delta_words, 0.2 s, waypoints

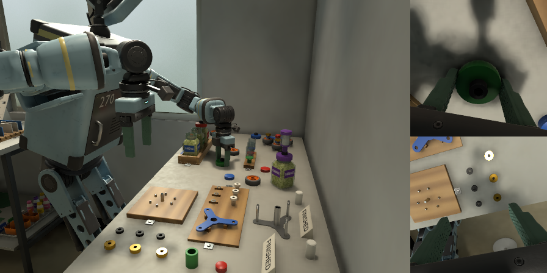R -159 228 692, 0 100 1, -24 1 -97, 80. L 75 477 1233, -1 100 0, 49 0 -87, 57. Base. Camera 494, 0 28 96, 100 0 0

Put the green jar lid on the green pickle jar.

R right 0 L left 2 up 39 away 2 ccw 1 close 10 B500500500
